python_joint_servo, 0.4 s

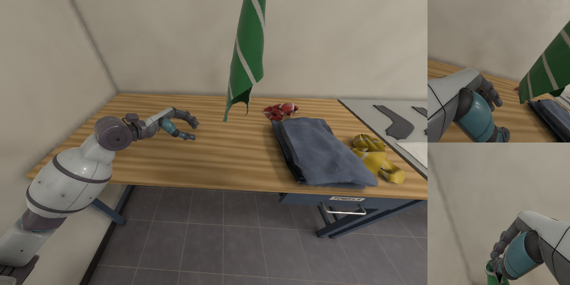R joints 138 58 -73 112 85 -33 76, 719 -67 1424, 19 87 -45, 90 2 43, 0, tips 21 47 153, 32 63 155, 5 58 153. L joints 45 45 -10 128 63 -51 56, 653 127 970, 9 -84 -53, -99 -2 -14, 46, tips 21 -25 154, 30 -91 154, 6 -91 155. Torso joints 374. Base. Head 5 45. Camera 236 7 1326, 70 6 -71, 9 -100 0
right.servo_j([2.401, 1.014, -1.273, 1.955, 1.475, -0.582, 1.327])
right.gripper.move(0.000)
right.move_thumb(0.021, 0.047, 0.153)
right.move_index(0.032, 0.063, 0.155)
right.move_middle(0.005, 0.058, 0.153)
left.servo_j([0.780, 0.778, -0.183, 2.240, 1.102, -0.885, 0.984])
left.gripper.move(0.046)
left.move_thumb(0.021, -0.025, 0.154)
left.move_index(0.030, -0.091, 0.154)
left.move_middle(0.006, -0.091, 0.155)
torso.move(0.374)
base.move(0.000, 0.000, 0.000)
head.move(0.087, 0.785)

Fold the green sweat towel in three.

right.servo_j([2.405, 1.009, -1.269, 1.949, 1.482, -0.589, 1.324])
right.gripper.move(0.001)
right.move_thumb(0.025, 0.078, 0.140)
right.move_index(0.029, 0.044, 0.145)
right.move_middle(0.007, 0.051, 0.149)
left.servo_j([0.812, 0.791, -0.219, 2.266, 1.030, -0.872, 0.897])
left.move_thumb(0.021, -0.024, 0.153)
left.move_middle(0.006, -0.090, 0.155)
